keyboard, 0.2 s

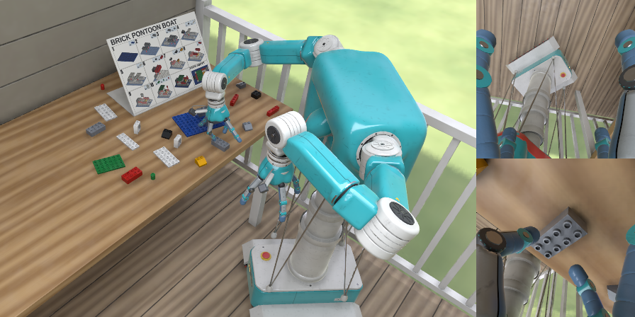R 40 1079 1270, 15 98 -11, 61 -1 79, 44, tips 0 -29 123, 93 0 111, 0 29 123, -94 0 111. L 166 832 761, 0 100 0, -94 0 -33, 126, tips 0 73 123, 73 0 123, 0 -73 123, -73 0 123. Base. Camera 1134, 7 68 73, 99 -10 0

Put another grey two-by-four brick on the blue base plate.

R> d2 f4 s1 index -2 0 1 ring 1 0 1
